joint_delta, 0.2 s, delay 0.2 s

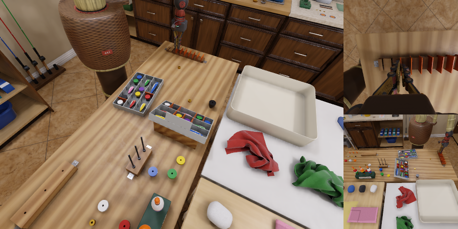R joints -71 28 47 86 0 18 -57, 193 484 55, 0 0 -100, 78 62 0, 2. Torso joints 418. Base. Camera 1139 -46 707, -52 29 -81, 43 90 5

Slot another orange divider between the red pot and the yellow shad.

R538435496552504518502498 B500500500
